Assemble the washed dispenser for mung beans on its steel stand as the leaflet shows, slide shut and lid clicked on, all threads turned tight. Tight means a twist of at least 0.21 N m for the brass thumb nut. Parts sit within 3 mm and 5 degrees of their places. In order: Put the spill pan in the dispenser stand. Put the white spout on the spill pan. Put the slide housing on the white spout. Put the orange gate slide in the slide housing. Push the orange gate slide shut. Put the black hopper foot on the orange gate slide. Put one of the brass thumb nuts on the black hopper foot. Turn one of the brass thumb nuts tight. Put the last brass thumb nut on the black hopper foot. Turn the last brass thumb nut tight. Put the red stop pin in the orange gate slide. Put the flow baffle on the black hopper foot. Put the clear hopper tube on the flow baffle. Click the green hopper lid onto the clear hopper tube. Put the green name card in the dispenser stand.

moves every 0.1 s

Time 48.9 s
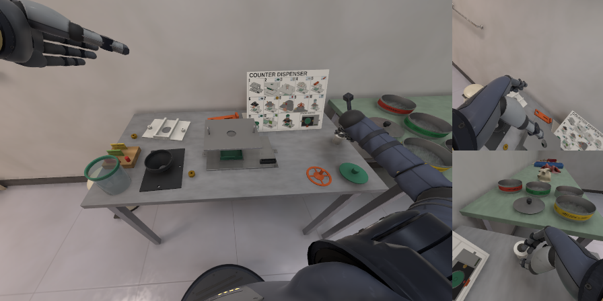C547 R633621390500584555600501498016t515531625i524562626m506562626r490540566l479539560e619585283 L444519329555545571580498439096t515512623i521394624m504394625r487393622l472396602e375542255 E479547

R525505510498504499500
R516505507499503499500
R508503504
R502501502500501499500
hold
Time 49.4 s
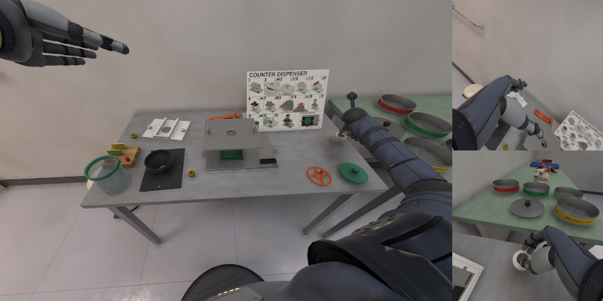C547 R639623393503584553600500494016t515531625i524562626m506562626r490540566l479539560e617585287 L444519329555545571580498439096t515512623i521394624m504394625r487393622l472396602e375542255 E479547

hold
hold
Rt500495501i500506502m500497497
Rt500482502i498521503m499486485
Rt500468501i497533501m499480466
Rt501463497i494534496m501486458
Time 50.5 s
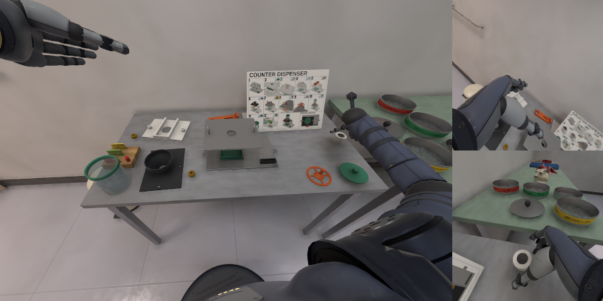C547 R639623393504584554600500494069t515488623i515601625m506543576r490540566l479539560e616586287 L444519329555545571580498439096t515512623i521394624m504394625r487393622l472396602e375542255 E479547

Rt500503501i500497500m500501498
Rt500511501i500489500
hold
Rt500510501i500496499
Rt500512501i500495501m500500499r500500499l500500499
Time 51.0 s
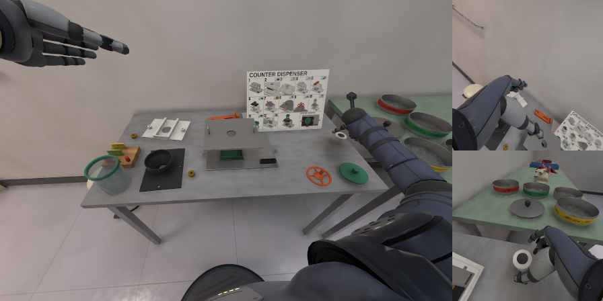C547 R639623393504584554600500494052t515500625i515591626m506543574r490540566l479539560e616586287 L444519329555545571580498439096t515512623i521394624m504394625r487393622l472396602e375542255 E479547

Rt500503500i500500499m500501500r501500500l500499500
Rt501506500i501491500m500500499r500500499l500500499
Rt501518499i501479498m500500497r500500497l500500498
Rt500499500i500503500m500500501r499500500l500501500
R500502500m500500501r500500501l500500501
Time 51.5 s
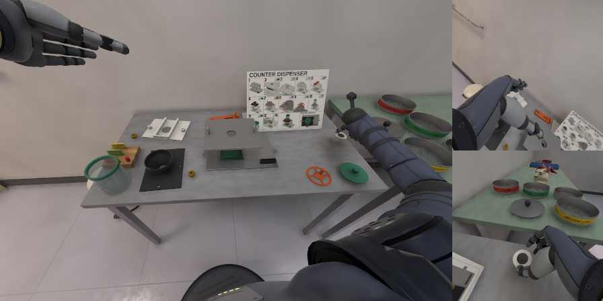C547 R639623393504584554600500494036t515512625i515581626m506544573r490540565l479539558e616586288 L444519329555545571580498439096t515512623i521394624m504394625r487393622l472396602e375542255 E479547

R500505500m500500502
R500506501t500495499r500500501
R500506501
R500505501
R500505501
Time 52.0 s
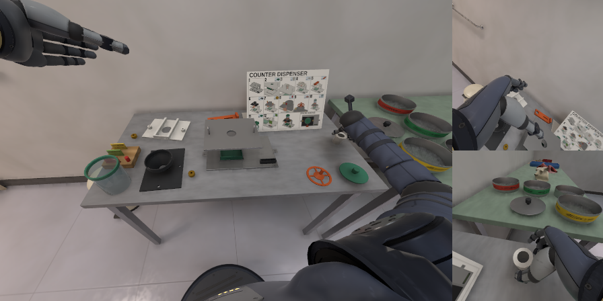C547 R639626393504584553600500494048t515503624i515590625m506544574r490540566l478539560e615587288 L444519329555545571580498439096t515512623i521394624m504394625r487393622l472396602e375542255 E479547

R500505502
R500505502
R500505501
R500505501
R500505502
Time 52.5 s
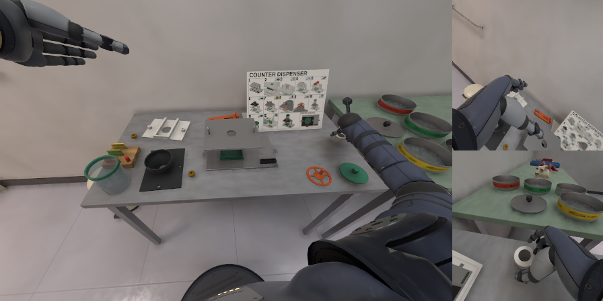C547 R639629394504584554600500494048t515503624i515590625m506544574r490540566l478539560e614589289 L444519329555545571580498439096t515512623i521394624m504394625r487393622l472396602e375542255 E479547

R500505502
hold
hold
hold
Rt500506500i500495500
hold
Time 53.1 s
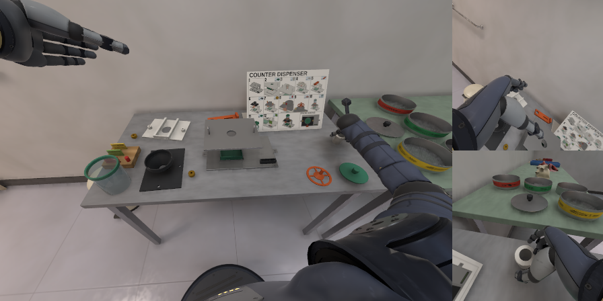C547 R639630394504584554600500494044t515506624i515587626m506544574r490540566l478539560e613589289 L444519329555545571580498439096t515512623i521394624m504394625r487393622l472396602e375542255 E479547

Rt500506500
Rt500505500i500495500
Rt500505500i500495500
Rt500504500i500495500
Rt500503500i500495500
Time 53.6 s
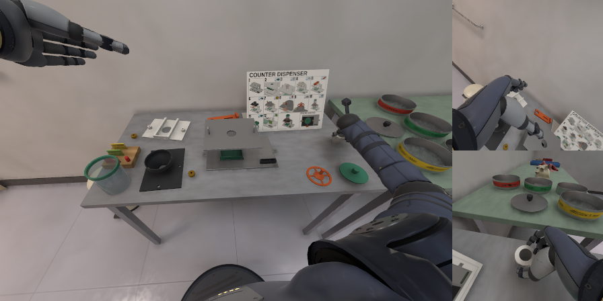C547 R639630394504584554600500494034t515513624i515580626m506544574r490540566l478539560e613589289 L444519329555545571580498439096t515512623i521394624m504394625r487393622l472396602e375542255 E479547

Rt500503500i500495500
Rt500503500i500495500
Rt500502500i500498500
Rt500507499i500493499m500500498r500500498l501500499
Rt501513499i501488498m500500497r500500497l501500497
R500495500500499500500t501514498i501486497m500500497
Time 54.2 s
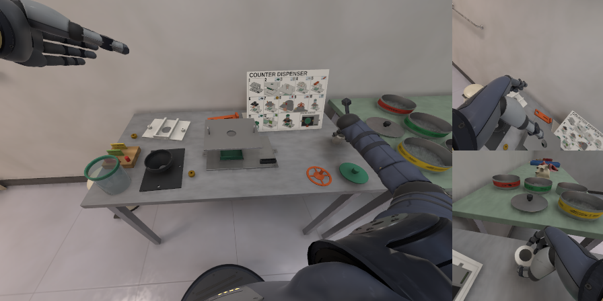C547 R639630394504584554600500494030t515515624i515577625m506544572r490540564l479539558e613589289 L444519329555545571580498439096t515512623i521394624m504394625r487393622l472396602e375542255 E479547

R499487500500498500500t501516498i502485498m500500497r500500497l501500497
R495476499500496500500m500500497r500500497l501500497
R488466498500492500500m500500497e513481492
R479462497500489501500i501485497m500500497r500500497l500500498e515477489
R469463496500487501500m500500497l500500498e513480489
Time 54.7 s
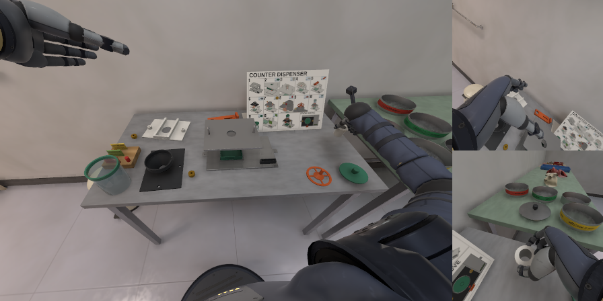C547 R632615394496584554600500508029t515516624i515576625m506544567r490540560l479539554e619582286 L444520329555544571580498439096t515512623i521394624m504394625r487393622l472396602e375542255 E479547

R463467495500486500500e510485491
R460470494500486500500m500500497r500501498l500501498e507489493
R458471494500486500500e504493496
R457473493500487500500e503493498
R457474493500487500500m500501498r500501499l500501499e502492501
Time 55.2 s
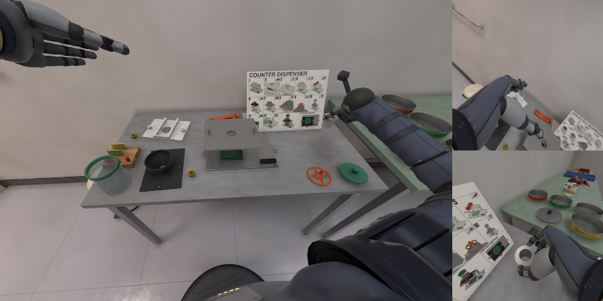C547 R609598390483584551594499533030t515515624i515576625m506544564r490541557l479540552e622576283 L444519329555545571580498439096t515512623i521394624m504394625r487393622l472396602e375542255 E479547

R456475493499487501500e502490503
R456475493500487501500e501488505
R455476493500487500500r499501499l500501500e501482507
R456479493500488500500e502476507
R459482494500489501500e501472508
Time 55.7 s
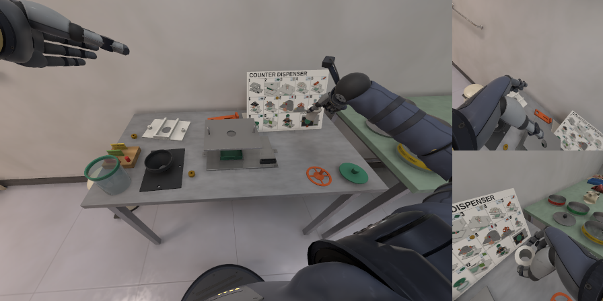C547 R584586386471584546584499554030t515515624i515576625m506545562r490542556l478542551e623567286 L444520329555545571580498439096t515512623i521394624m504394625r487393622l472396602e375542255 E479547

R462485494499491501500e497486511
R461486493500491501500e489513517
R455487494500490501500e482530523
R452489494500490500500e476530528
R450490494500490500500e474524529
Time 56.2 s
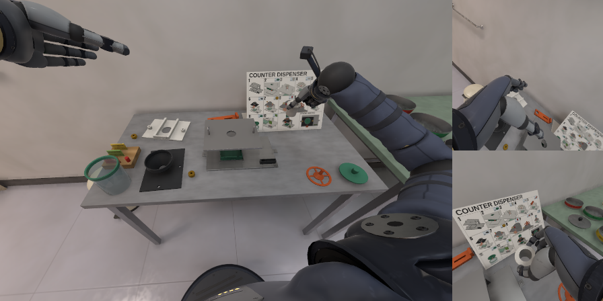C547 R560579381463584539573500568030t515515624i515576625m506545562r490542556l478542551e616573296 L444520329555545571580498439096t515512623i521394624m504394625r487393622l472396602e375542255 E479547

R449494493500491500500e472520529
R449497494500492500500e470517528
R449502494500493500500
R449506494500493501500
R449510495500494501500
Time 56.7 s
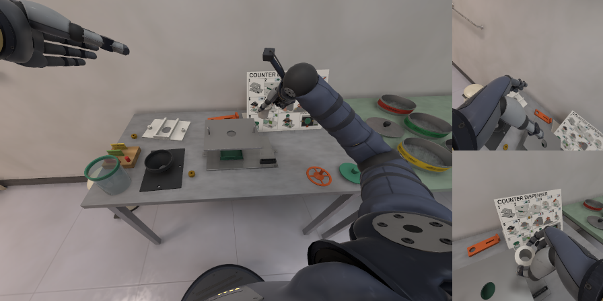C547 R531580378458584534563500578030t515515624i515576625m506545562r490542556l478542551e599582311 L444520329555545571580498439096t515512623i521394624m504394625r487393622l472396602e375542255 E479547

R451513495500494500500
R453517496500495500500
R455521496500496501500e472514510
R462523496500496501500e478512506
R471523497500497500500e484512502
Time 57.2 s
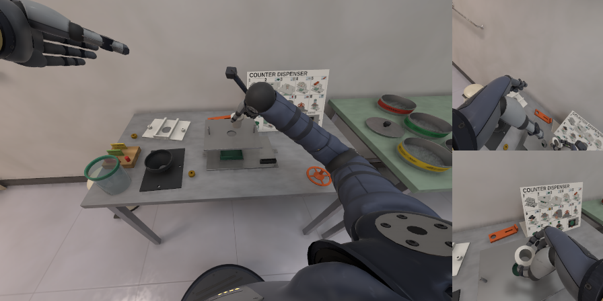C547 R507590375455584530556500583030t515515624i515576625m506545562r490542556l478542551e582590318 L444519329555545571580498439096t515512623i521394624m504394625r487393622l472396602e375542255 E479547

R482522499500498500500
R491518499
R497510499
hold
R500500500
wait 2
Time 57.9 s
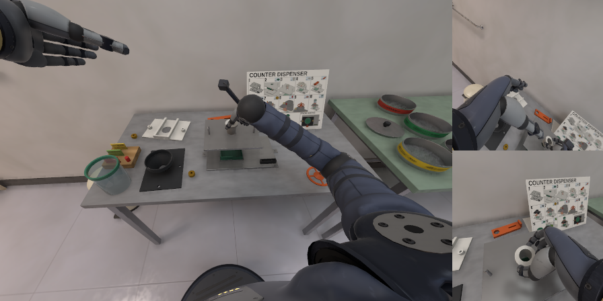C547 R504597375455584529555500584030t515515624i515576625m506545562r490542556l478542551e580594317 L444519329555544571580498439096t515512623i521394624m504394625r487393622l472396602e375542255 E479547

R501501501
R501503501
R500505501501500499500
R500505501
R500505500
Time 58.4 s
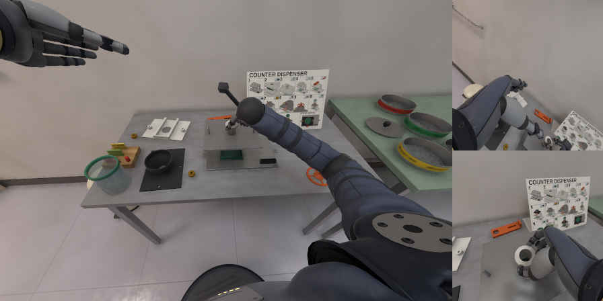C547 R504599375455584530555499584030t515515624i515576625m506545562r490542556l478542551e580594317 L444519329555545571580498439096t515512623i521394624m504394625r487393622l472396602e375542255 E479547

R500506500
R500505500
R500505500
R500505500
R500505500
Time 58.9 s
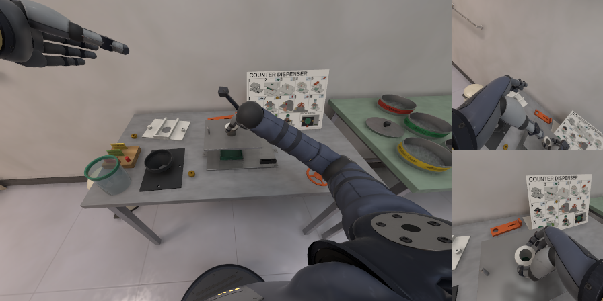C547 R504602376455584530555499584030t515515624i515576625m506545562r490542556l478542551e580596316 L444519329555545571580498439096t515512623i521394624m504394625r487393622l472396602e375542255 E479547

R500505500
R501505499
R500505499
R500505500
R500505500
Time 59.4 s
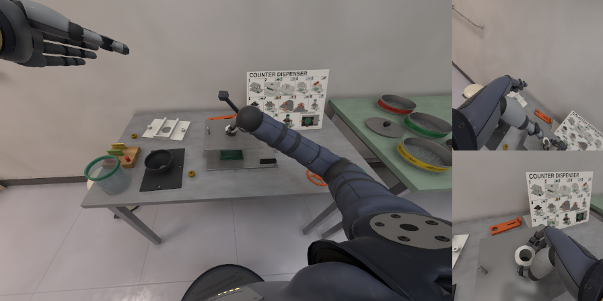C547 R504605375455584530555499584030t515515624i515576625m506545562r490542556l478542551e581597315 L444519329555545571580498439096t515512623i521394624m504394625r487393622l472396602e375542255 E479547

R500504500
R500505500
R500505500
R500505500
R500505500
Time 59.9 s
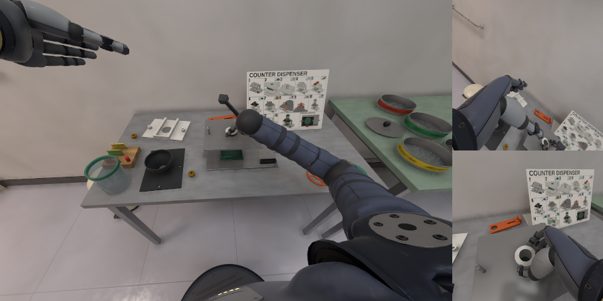C547 R504608376456584530555499584030t515515624i515576625m506545562r490542556l478542551e581598314 L444519329555545571580498439096t515512623i521394624m504394625r487393622l472396602e375542255 E479547

R500505500
R500505500
R500506500
R500500501
R499500501
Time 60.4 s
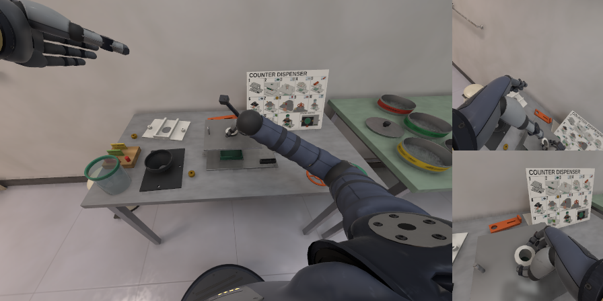C547 R504608376455584530555500584030t516515624i515576625m506545562r490542556l478542551e582598313 L444519329555544571580498439096t515512623i521394624m504394625r487393622l472396602e375542255 E479547

hold
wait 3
Rt500512498i501488498r500501500
Rt500505500i500496500
Rt500499500i500501500r500499500
Rt500498500i500502500r500499500
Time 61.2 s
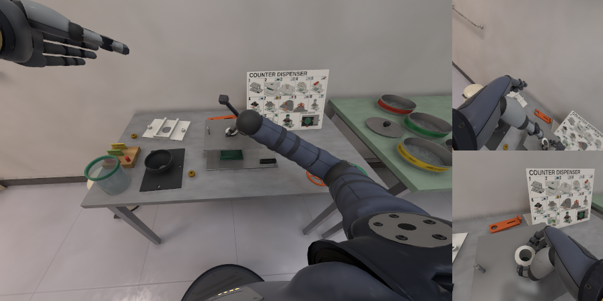C547 R504608376455584530555499584031t515515624i514577625m506545562r490542556l478542551e581598313 L444519329555544571580498439096t515512623i521394624m504394625r487393622l472396602e375542255 E479547

Rt500497500i500503500
Rt500496500i501503500
Rt499492500i500508500m500499505r500500502l500500502
Rt499491500i500507500m500498507r500499506l501498505
Rt499492500m500498508l500499503
